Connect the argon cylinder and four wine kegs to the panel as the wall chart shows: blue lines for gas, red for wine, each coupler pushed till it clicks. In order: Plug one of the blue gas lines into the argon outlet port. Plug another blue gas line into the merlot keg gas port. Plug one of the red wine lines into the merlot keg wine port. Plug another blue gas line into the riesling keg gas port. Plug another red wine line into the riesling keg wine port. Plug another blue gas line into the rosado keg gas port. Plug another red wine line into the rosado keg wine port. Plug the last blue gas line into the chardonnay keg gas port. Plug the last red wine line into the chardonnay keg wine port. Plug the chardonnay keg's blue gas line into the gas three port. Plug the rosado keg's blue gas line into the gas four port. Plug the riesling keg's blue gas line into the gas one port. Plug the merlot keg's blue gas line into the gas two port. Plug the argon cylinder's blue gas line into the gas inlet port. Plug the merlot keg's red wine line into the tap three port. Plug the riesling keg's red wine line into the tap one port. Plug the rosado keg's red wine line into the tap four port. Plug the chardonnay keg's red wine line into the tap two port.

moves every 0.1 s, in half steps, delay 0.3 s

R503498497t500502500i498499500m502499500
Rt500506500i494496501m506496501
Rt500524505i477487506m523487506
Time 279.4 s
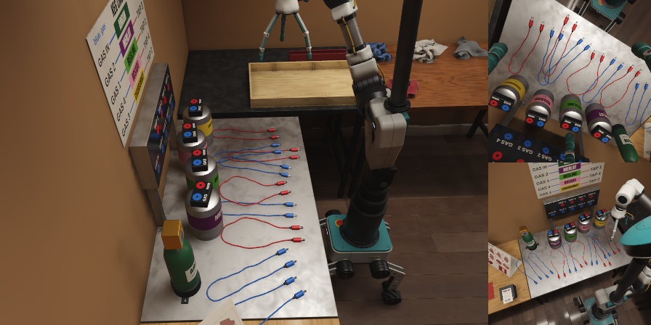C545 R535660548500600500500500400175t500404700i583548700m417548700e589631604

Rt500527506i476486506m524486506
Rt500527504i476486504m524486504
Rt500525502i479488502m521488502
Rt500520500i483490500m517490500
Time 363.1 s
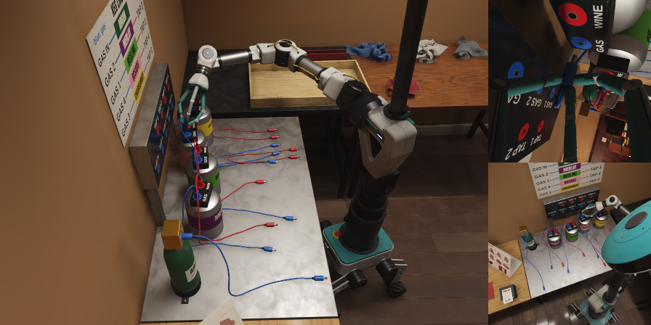C545 R441727534473553420591487460012t500483700i511506699m494505698e545702622

R504516498
R504518498
R503514500
Ri492488495m504488496
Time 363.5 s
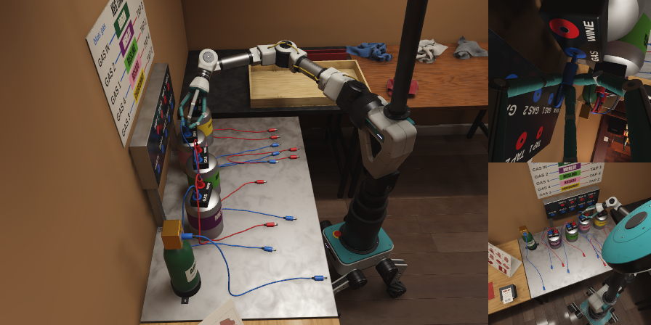C545 R441732534473553419590485460012t500483700i511506699m494505698e546704623

Rt500520493i491486494m507486494
Rt500522492i489484493m509484493
Rt500523492i488483493m510484493
hold
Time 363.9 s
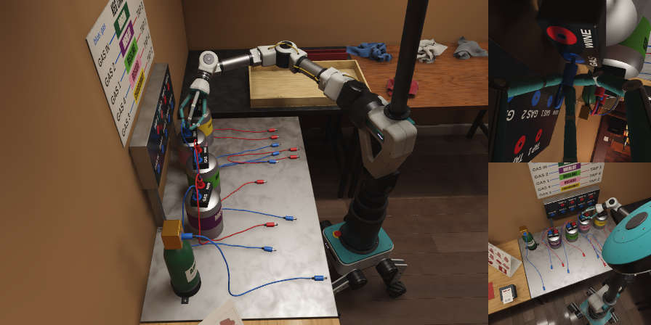C545 R441733534472552419590485460012t500483699i510506698m493505698e546704623

Rt500529489i484480491m513481491
R502510497505500496500t500533486i479477487m519478487
R502514497508502496500t500532487i478476486m520478487
R501522496512502494500
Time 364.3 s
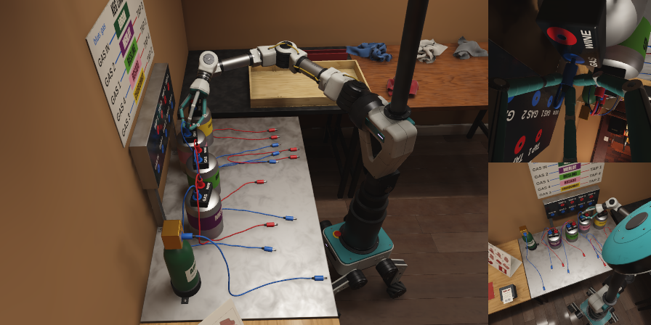C545 R441733534472552419590485460011t500483699i510506698m494505697e546704623

R501528496513500492500t500530488i469482483m527483485
R501534498512500494500
R501540498
R503540500506500495500
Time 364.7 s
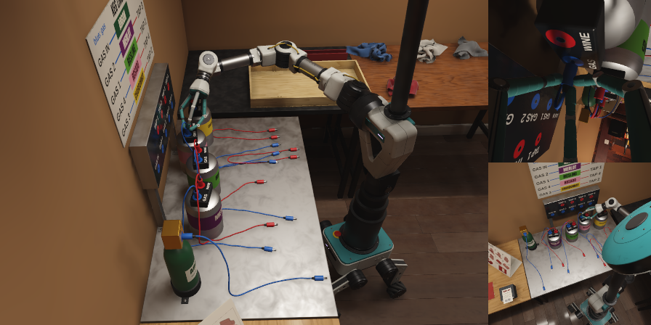C545 R441734534473555421590485459010t500484699i509506698m495505697e545703622

R503540500
hold
hold
R505532493505498496500
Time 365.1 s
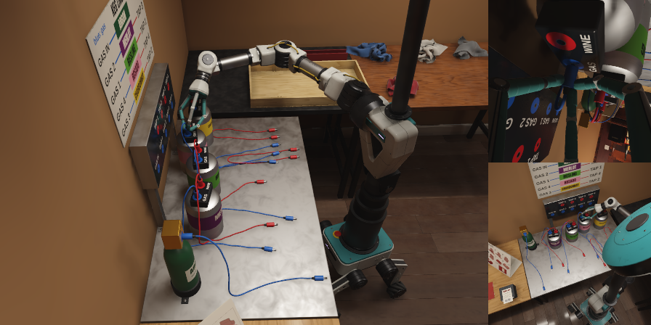C545 R441735534473557423589485458010t500486698i505509697m493507697e544703621

hold
hold
hold
hold
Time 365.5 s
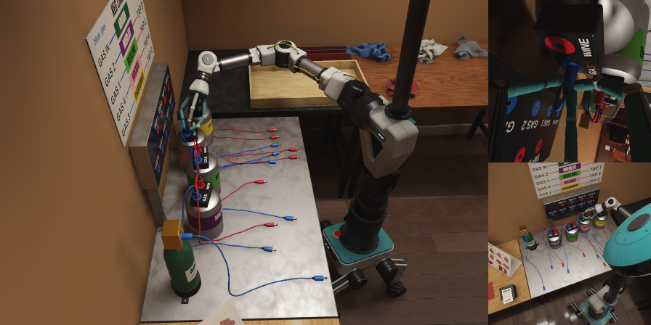C545 R441736535473558423589485458010t500486698i504509697m493507697e544703621

R505514493502498497500t500516495i486488493m516489493
R506498499500500500500t500501500i499499500m502499500
R504492501t500499500i501500500m499500500
R505490496t500499500i501501500m499501500
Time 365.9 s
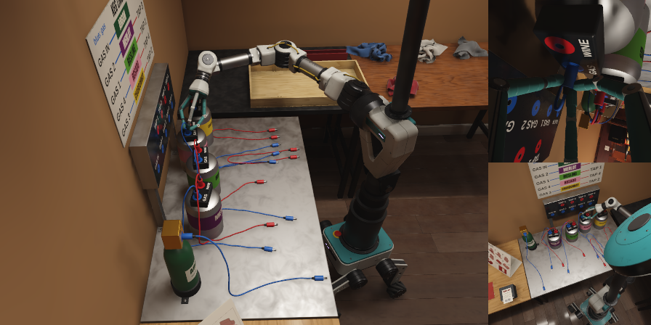C545 R441736535473558423589485458010t500486698i504509697m493507697e544703621

R505488493t500500499i502501500m498501500
Rt500499499i502501500m497501500
Rt500492500i511504501m491504501
Rt500490501i512503502m490504502
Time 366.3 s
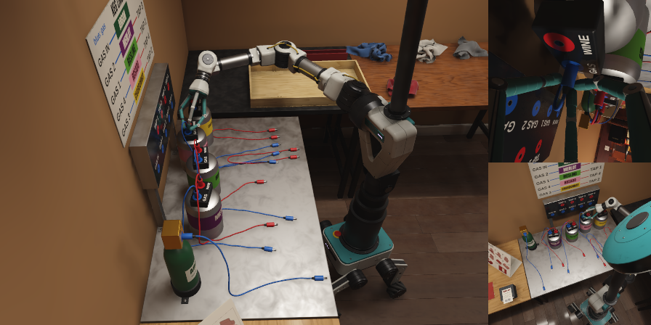C545 R441736535473558423589485458014t500482698i506510697m492508697e545703622

Rt500493502i511501502m491503502
Rt500500501i506500501
R504496501m497501501
R508490510i502500500
